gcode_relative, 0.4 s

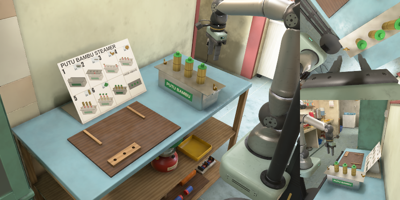R 408 -92 292, 0 0 -100, 87 -50 1, 50. Camera -256 1012 896, 57 -59 -57, -71 -70 2

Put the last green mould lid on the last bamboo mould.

M2
